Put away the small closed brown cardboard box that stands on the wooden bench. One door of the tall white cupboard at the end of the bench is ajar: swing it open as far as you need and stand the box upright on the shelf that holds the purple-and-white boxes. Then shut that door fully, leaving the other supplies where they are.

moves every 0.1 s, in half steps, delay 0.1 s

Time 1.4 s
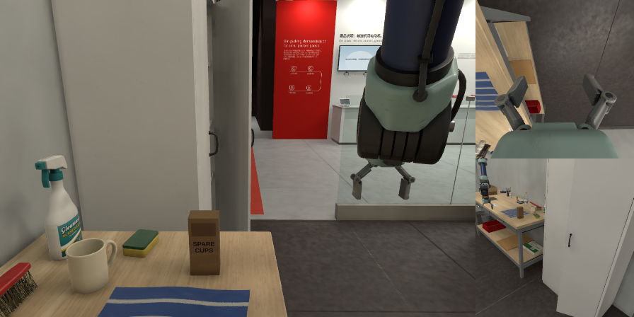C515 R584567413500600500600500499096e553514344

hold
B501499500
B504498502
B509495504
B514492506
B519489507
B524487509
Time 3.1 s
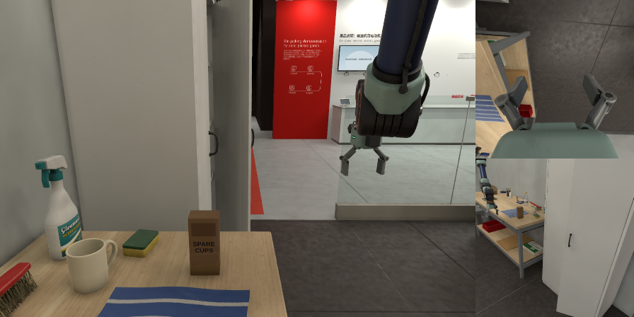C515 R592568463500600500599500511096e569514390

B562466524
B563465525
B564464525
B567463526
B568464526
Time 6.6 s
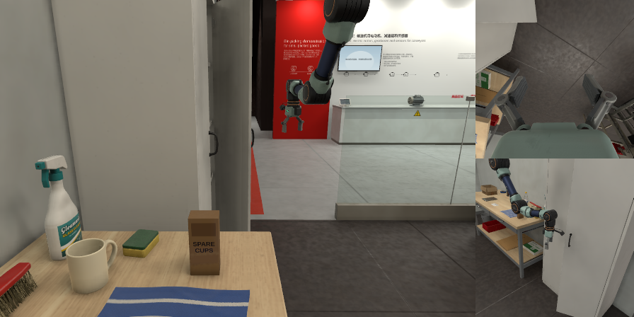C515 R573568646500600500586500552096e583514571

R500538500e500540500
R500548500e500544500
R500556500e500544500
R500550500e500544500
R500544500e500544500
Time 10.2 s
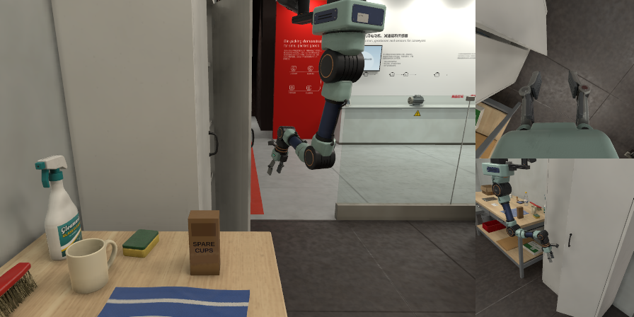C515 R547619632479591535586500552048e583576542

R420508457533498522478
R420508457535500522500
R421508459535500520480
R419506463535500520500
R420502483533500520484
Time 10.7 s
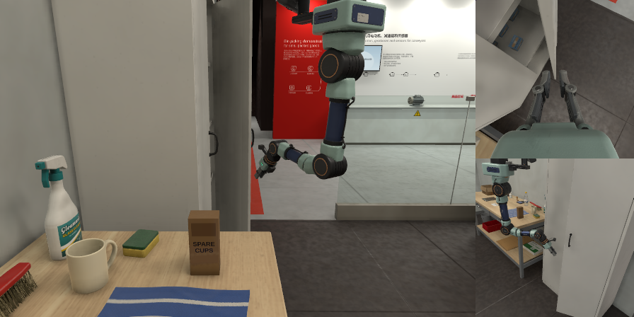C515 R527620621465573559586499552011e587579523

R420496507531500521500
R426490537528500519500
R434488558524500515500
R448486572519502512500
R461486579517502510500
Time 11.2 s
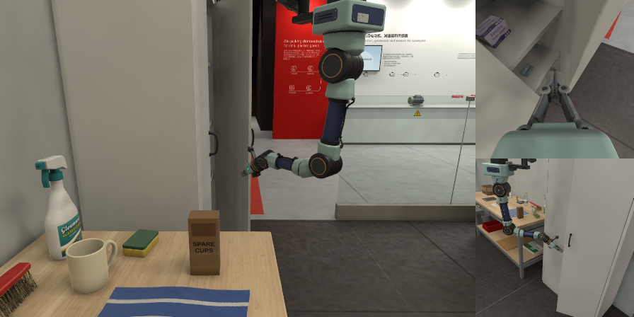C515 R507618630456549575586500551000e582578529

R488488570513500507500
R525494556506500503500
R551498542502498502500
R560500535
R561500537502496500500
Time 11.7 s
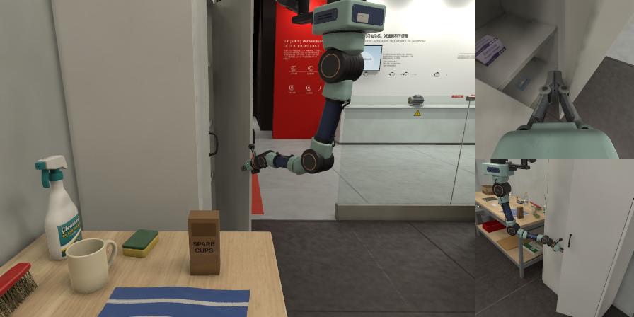C515 R511617643454543578586500551000e579577535

R558500535502494500500
R559500537500492500500
R559500539500492500500
R555500542500492500500
R553500540500494500500
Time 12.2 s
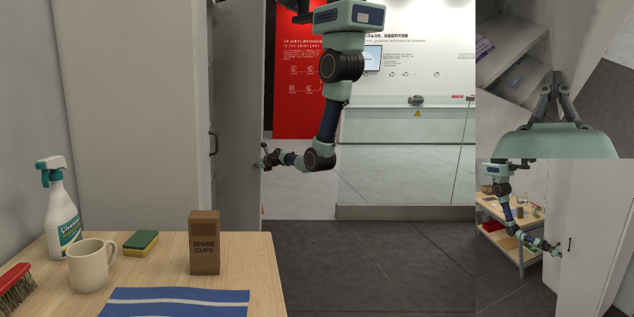C515 R526617653449542575583500556000e582577538

R551500542500494498500
R552500546500494498500
R545500543500494500500
R536500536500496500500
R523500522500498500500
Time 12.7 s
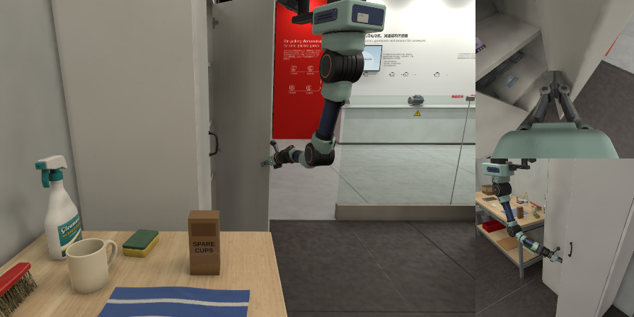C515 R538617664444542572579500561000e584574548

R511500511
hold
hold
hold
hold
R495498478500496500514
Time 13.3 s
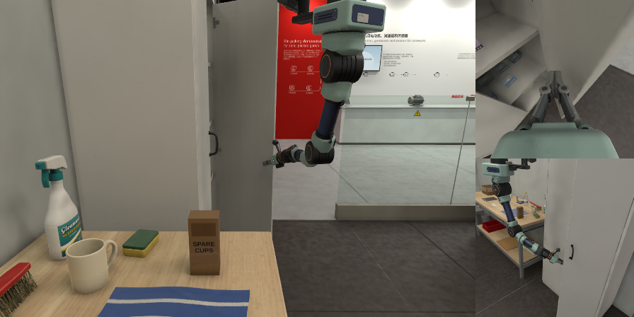C515 R540617666444542571579500562000e585573551

R489494457500490500510
R484492427502486500500
R477486410502482502507
R470484395500482502500
R463480394500484502509
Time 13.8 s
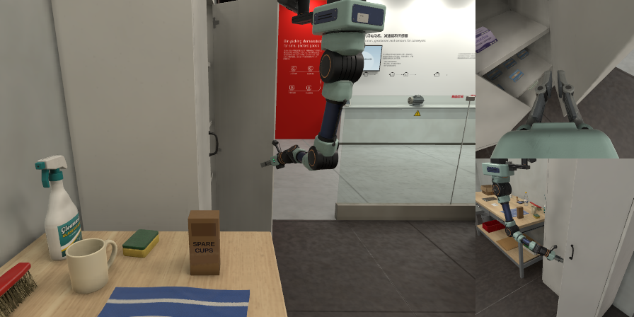C515 R537615650437542565572500569013e587578535

R458480396500486500500
R454480395500486500505
R452480397500488500500
R452480399500490500505
R452478397500490500500
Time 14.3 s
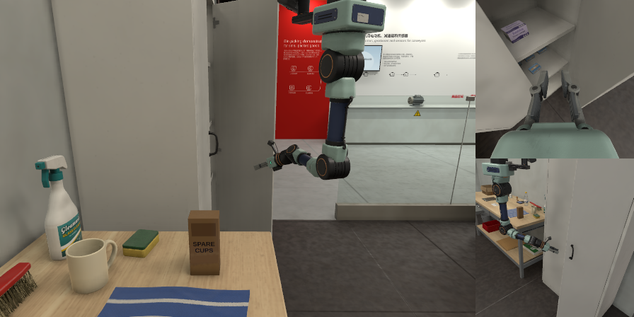C515 R527610625431543559565499576024e590579518

R452480397498488500505
R452480399498488500500
R452478397498488500505
R452478395500488500500
R450478395500488500505
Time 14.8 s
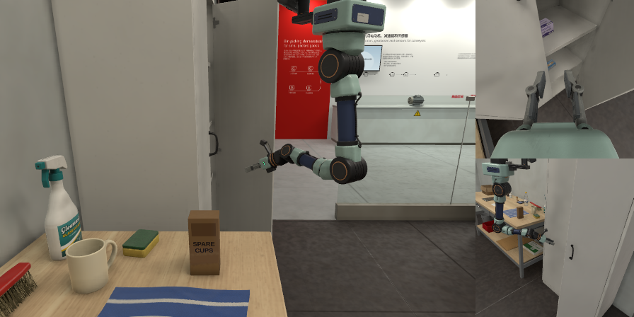C515 R515605599427544552558499581037e600577504

R450480399498490500500
R450478395498490500506
R451478393498488500500
R452478395498488500505
R451480393498488500500
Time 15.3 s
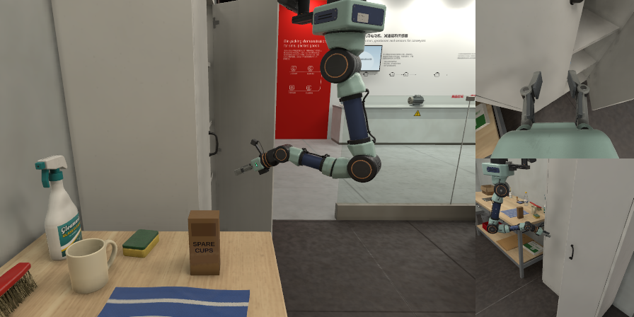C515 R504599572424545546551499586047e613574506

R453480393498488500505
R457480390498488498500
R461482392498488498504
R467484389498488498500
R471484387498488498505
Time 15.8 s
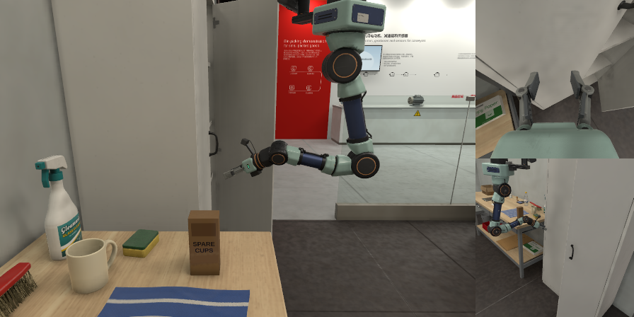C515 R493594545421547539544500590059e615575519

R475484386498488498500
R479486388498488498504
R484486383498488498500
R489488385498488498504
R492488382500488498500
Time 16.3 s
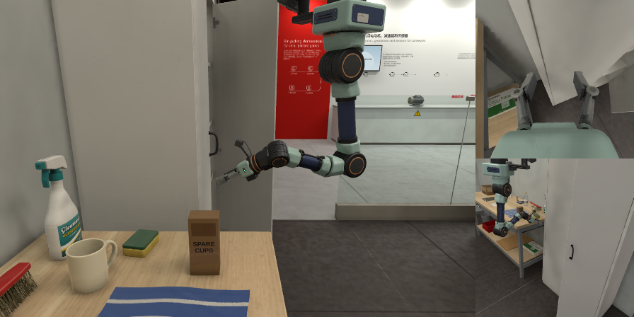C515 R488590516418548531535500594068e605577526

R497488384500488498503
R503490383498488496500
R507492384498488496503
R513494384498488496500
R516494381498488498503
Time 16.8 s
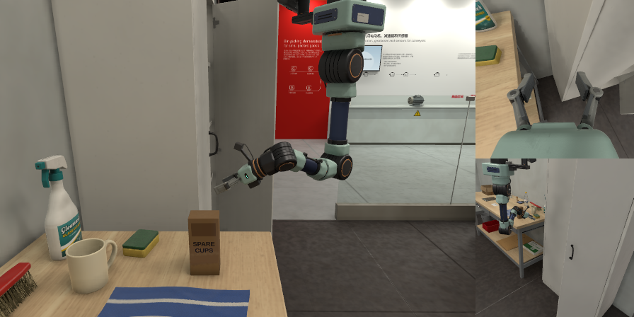C515 R488587486416549523527499596077e592579522

R521494385498488498500
R525494386500488496503
R531496386500488496500
R533498385498488496500
R535498389498488496500
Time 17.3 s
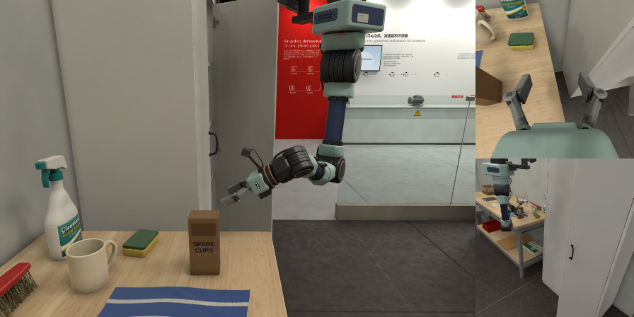C515 R494585457415551515517500599082e583578510

R535498387500488496504
R535498389500490498500
R531498390500488498500
R518498393500486496500
R499498402498484496500
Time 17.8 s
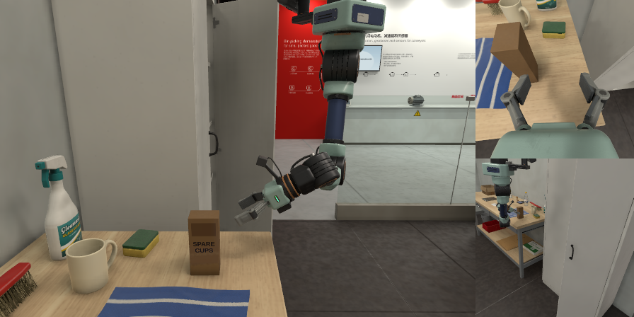C515 R503585429415552507508499600086e579574494

R482498428498484498500
R479500456500486498500
R484502482
R493500493
hold
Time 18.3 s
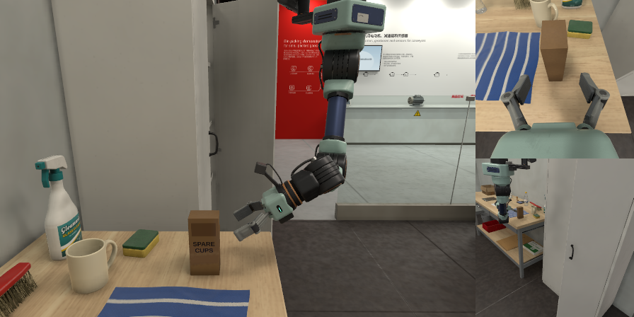C515 R501585413415553499498499600086e576570484

hold
R484502500498498500497
R466506500498500500492
R448510500500500502500
R437512497500500502493
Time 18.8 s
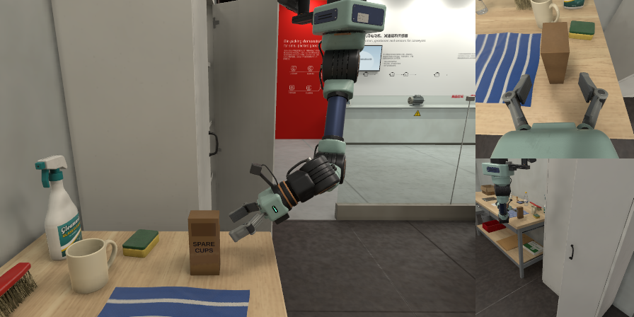C515 R497585413416554498497500600080e575570483

R433512498
R436512499498498500497
R448510500
R464508500
R482502498500500500500
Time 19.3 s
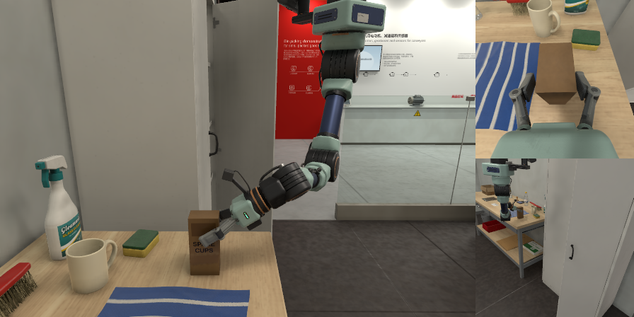C515 R482589412415553497497501600071e568567480

hold
hold
R500500500500500500465
hold
R500500500
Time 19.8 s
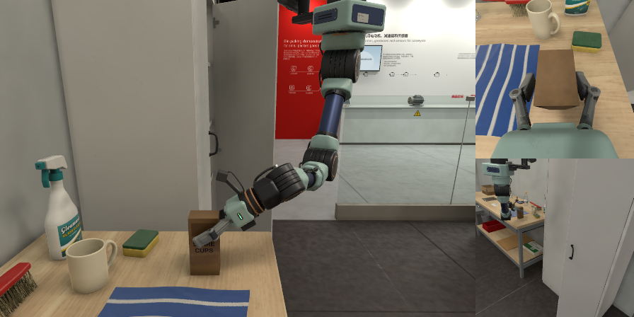C515 R479589412415553497497501600068e566566480

hold
hold
hold
R500498500
R500484502
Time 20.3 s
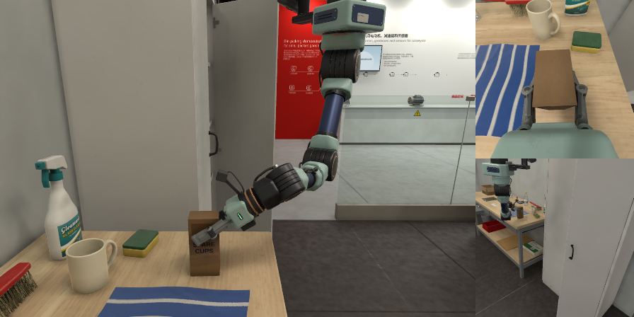C515 R479589412415553497497500600044e566566480

R501466506500500500490
R501458508
R501460506
R500474504
hold
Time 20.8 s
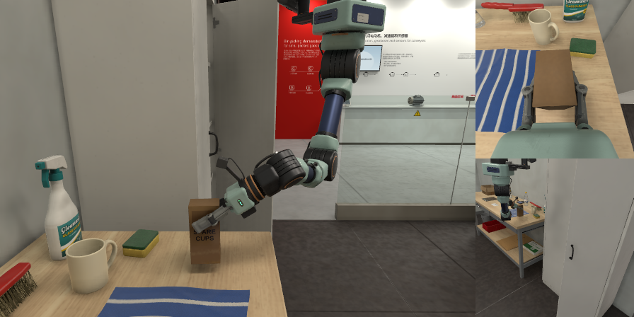C515 R479581413415553497497501600043e566566480

hold
hold
R500500518
R503500542
R504500572500502500500
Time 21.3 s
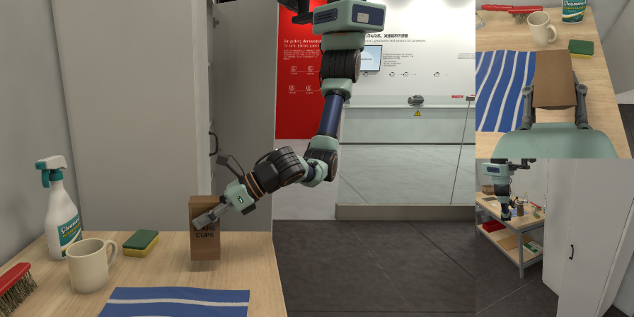C515 R479580416415553497497500600043e567566481

R507498592
R506500606500504502500
R507500614500506502500
R507500612
R507498614502506500500
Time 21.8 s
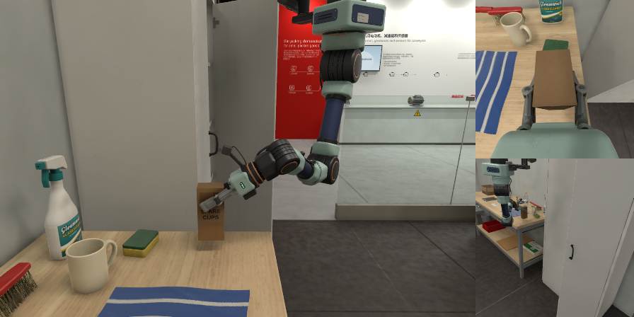C515 R481580441415553498499501600043e573574497

R507500616
R507500612500506500500
R509502614
R511504615500506502500
R513510611
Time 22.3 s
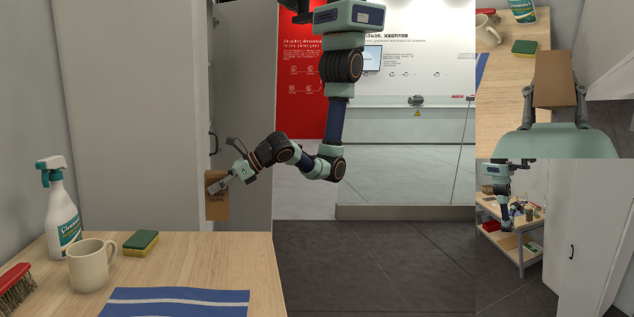C515 R483580473415553501502501600043e587579518

R515516611502504500500
R519520609502504500500
R520522606500506502500
R523524610
R525526610502504500500
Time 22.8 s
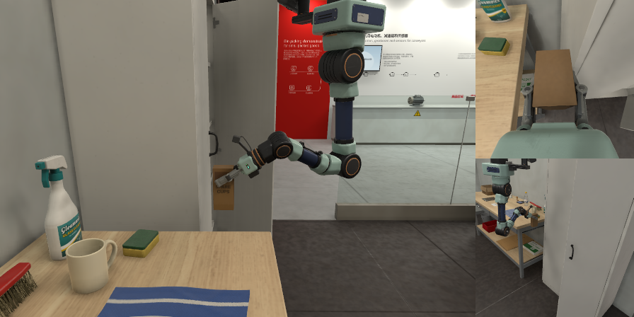C515 R488585502415553504505501600043e606577526

R524524606502506500500
R525524608
R527524608500504500500
R529524607500506500500
R529526607
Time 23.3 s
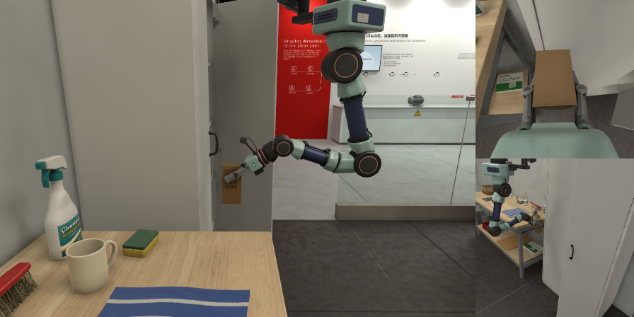C515 R494591527415553506507501600043e617574519

R527526610502506500500
R529524609
R529524607502504500500
R531526609502504500500
R531526609502506498500
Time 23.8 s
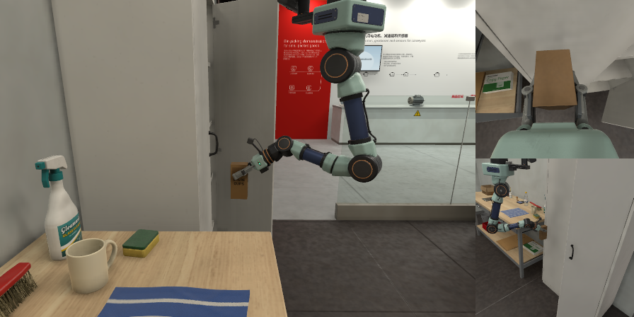C515 R501597554415552509511501599043e613574504

R531526609
R530524605500504498500
R531524607500504498500
R532526605500504498500
R530524603500504498500
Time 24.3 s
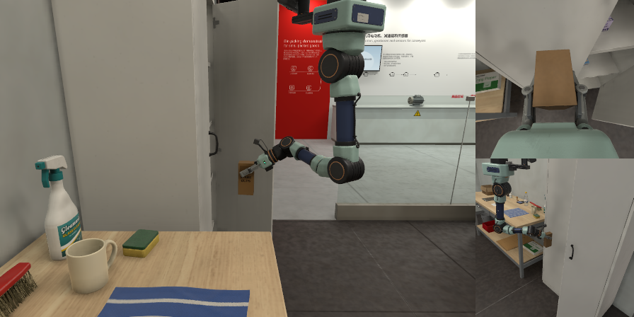C515 R509603582415552511514501599043e597578507

R527520592500504498500
R522516572
R516512549
R507506523
hold
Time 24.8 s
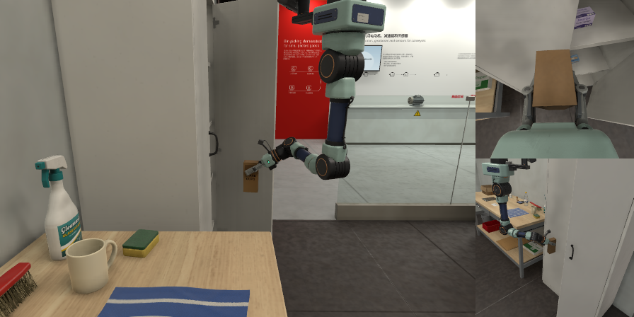C515 R515607601416553513515501599043e589579521

R500500500500502500500
hold
hold
B501500499
B506506494
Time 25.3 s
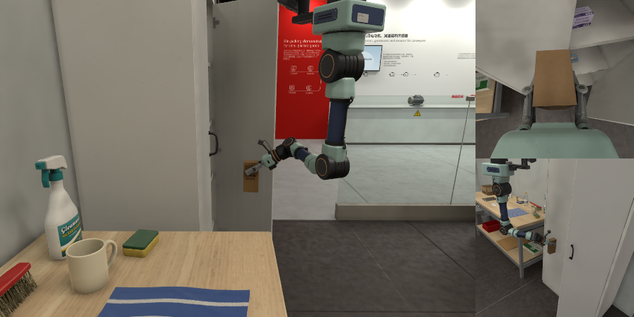C515 R515608601416553514516500599043e589579521

B515515483
B526526469
B535535458
B541541452
B544543449
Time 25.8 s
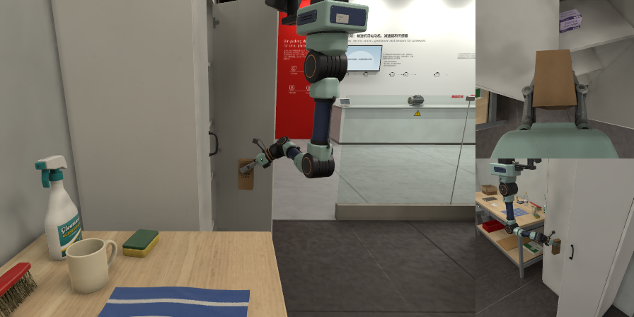C515 R508608612418552521525501597043e576579524

B544542449
B539537455
B532531464
B521521475
B510510488
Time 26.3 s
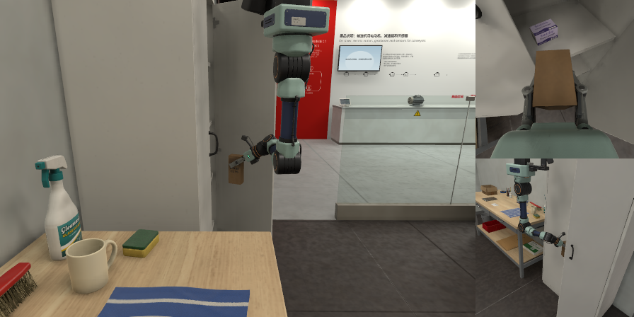C515 R496607632422552534541501591043e550579535

hold
hold
hold
hold
hold
R483504510
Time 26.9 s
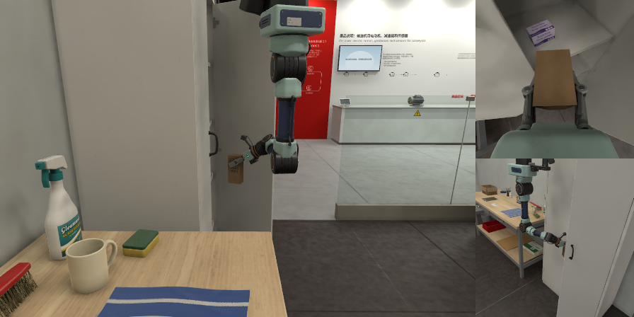C515 R496608634423553535542501591043e547579537

R463510524
R436514542
R421518549
R409520553
R406518553
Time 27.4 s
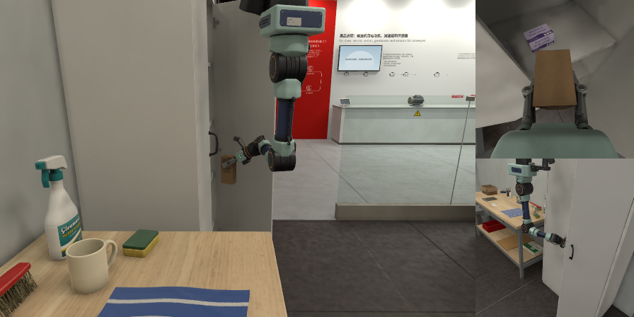C515 R484611641422553535541501591043e545578546

R409516551
R411514547500500498500
R413512544
R414510542
R416510540
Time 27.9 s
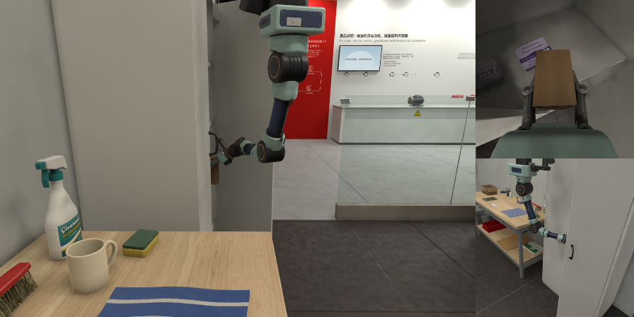C515 R460615654422553535541501591043e535574564

R420512537
R437524529
R458534521
R481534508
R494524503
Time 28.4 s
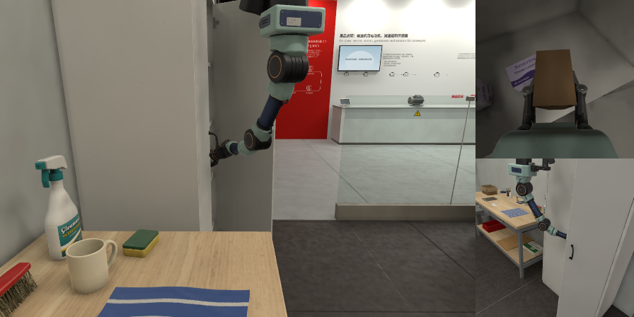C515 R442621662422553535541501591043e522564579

R502518500
R500512500
hold
hold
R500500500500500500500
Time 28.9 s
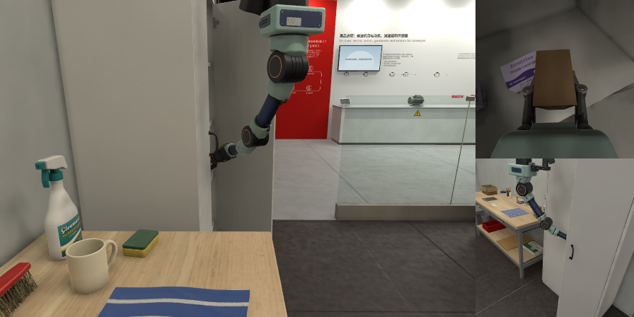C515 R441624662423553535541500591043e521562581

hold
hold
hold
R500500500500500500529
hold
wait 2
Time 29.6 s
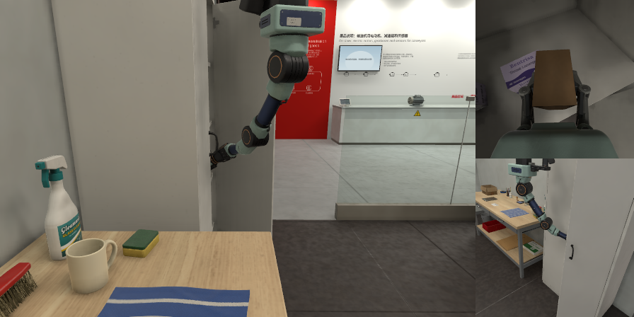C515 R441624662423553535542500591056e520562582

hold
hold
R502500498
R515500492
R536498482
R561494471
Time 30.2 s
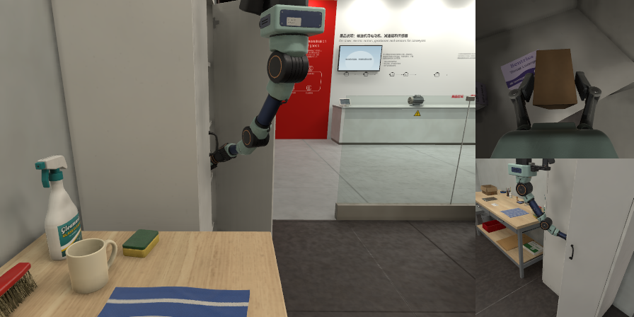C515 R442624662423553535541500591073e522563580

R580486463502500500495
R592480461
R600478462500498500488
R603474468
R602472474500500502492
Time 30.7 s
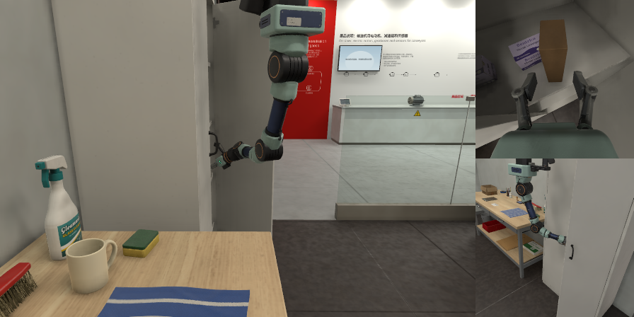C515 R463620653423553535541499591062e536574563

R584476478
R561484485
R534490494500498500500
hold
hold
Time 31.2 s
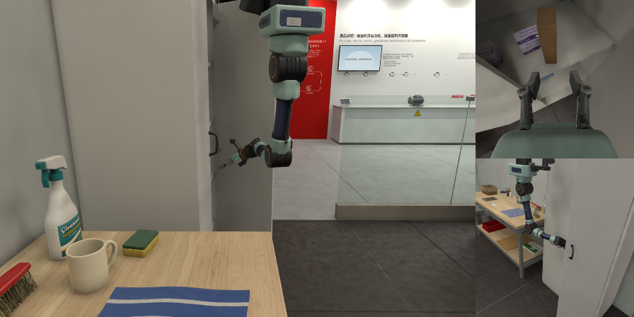C515 R483615648423553535541500591054e543577553

hold
R516488500500500502497
R534474502502500504491
R557458503503502506500
R571446506503502508492
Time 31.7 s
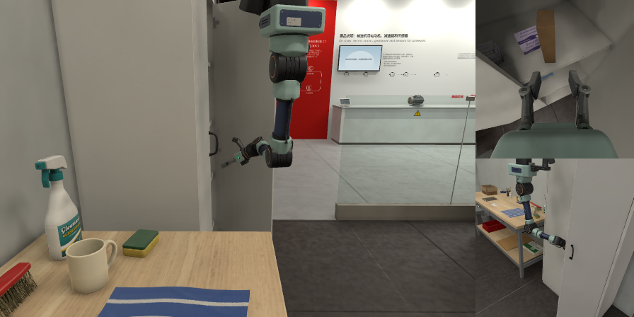C515 R486612648422552535541499591047e544577553

R586434508503500510500
R591430508505500509492
R595426507505500509500
R593428507505500509492
R592428509505500509500
